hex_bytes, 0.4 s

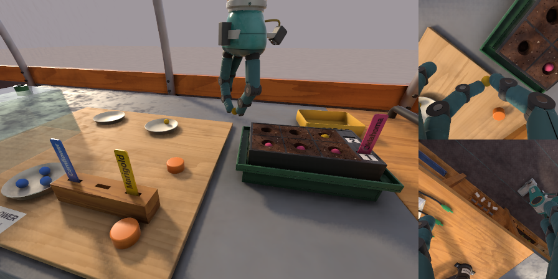R 516 -16 -196, 0 100 0, -89 0 -46, 126, tips 0 -75 146, 12 74 147, -12 74 147. L 55 112 342, -1 100 0, 38 0 -93, 33, tips 0 10 146, 12 -69 147, -12 -12 147. Base. Head 18 29. Camera 208, 0 48 88, 100 0 0

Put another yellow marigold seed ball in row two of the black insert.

800800800800800800000800800800800800800800800800AC7AC67E17FC812804DA2800800800800800800800800800800800800800800
